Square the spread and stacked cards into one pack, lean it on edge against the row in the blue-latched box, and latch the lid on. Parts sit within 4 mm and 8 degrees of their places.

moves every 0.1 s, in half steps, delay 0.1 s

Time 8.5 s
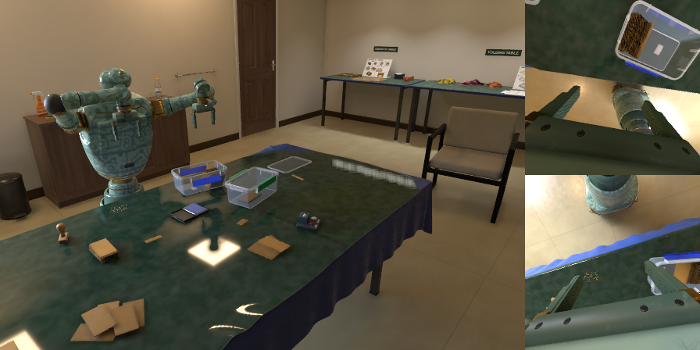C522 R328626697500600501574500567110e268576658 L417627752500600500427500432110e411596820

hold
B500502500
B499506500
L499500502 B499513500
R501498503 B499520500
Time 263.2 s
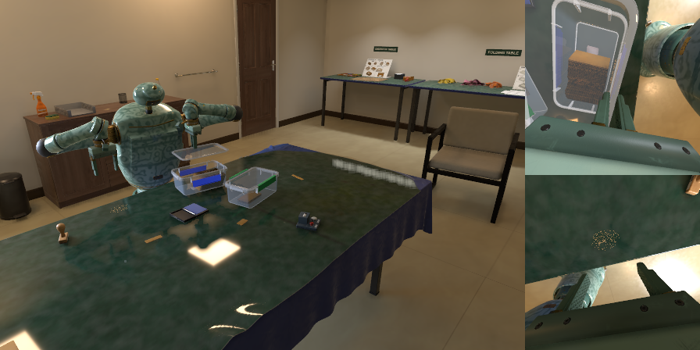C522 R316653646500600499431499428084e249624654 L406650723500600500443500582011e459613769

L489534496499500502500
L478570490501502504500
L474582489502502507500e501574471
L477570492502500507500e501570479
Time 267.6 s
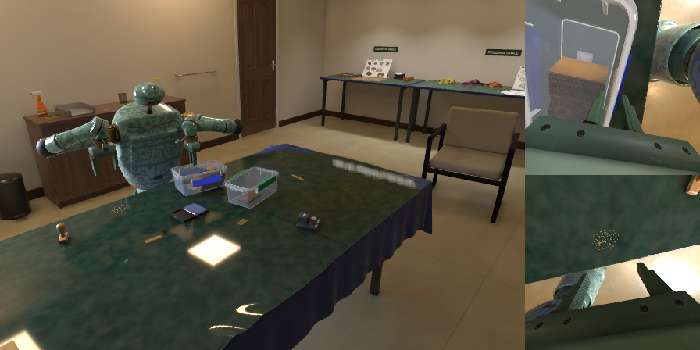C522 R316653646500600499431499428084e249625654 L403672721500600499444500583026e460630764

L519436468e494460492
L523432463e491458489
L518444470e492464491
L509472486
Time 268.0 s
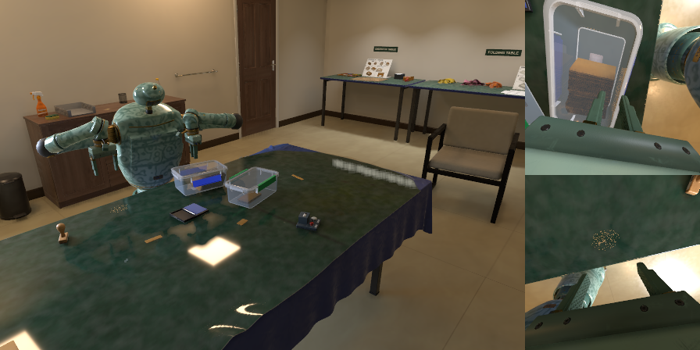C522 R316653646500600499431499428084e249625654 L407660715500600500444500583026e458622763

hold
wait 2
L500498500
hold
hold
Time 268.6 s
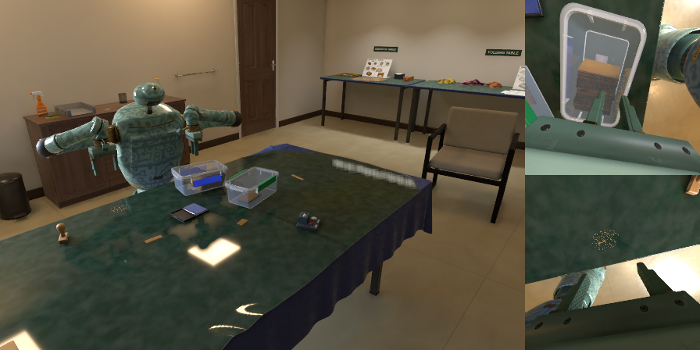C522 R316653646500600499431499428084e249625654 L408656713500600499444500583026e458619762

hold
B499497502
B498488509
B496476519
B495465529
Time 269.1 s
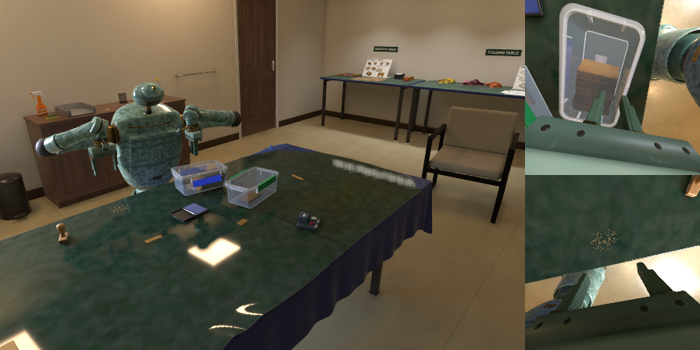C522 R316653645499600499432499427084e249625652 L407656714500600499442500582026e456619763

B494456536
B493452539
B493453538
B494457535
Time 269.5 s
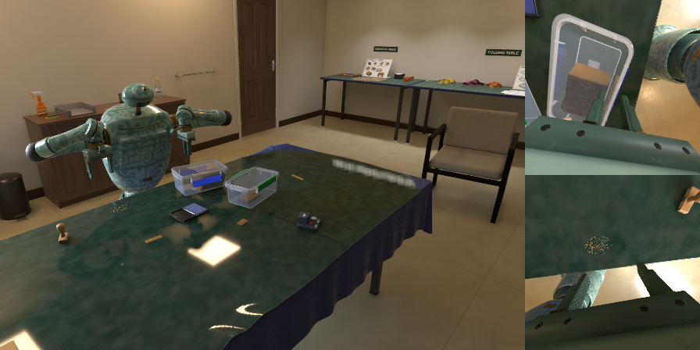C522 R314654636500600499440499420084e247625638 L397656714500600499434500575026e443619768

B495465529
B496476519
hold
hold
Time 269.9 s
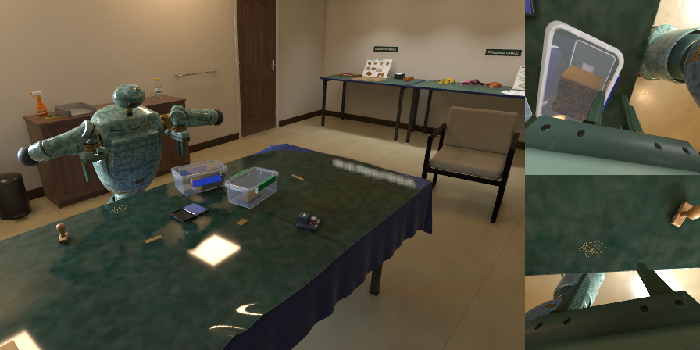C522 R313654630500600500446500416084e246625625 L390656714500600499429500570026e430619772

hold
hold
hold
R537502515503468499460 L515512488500482500474
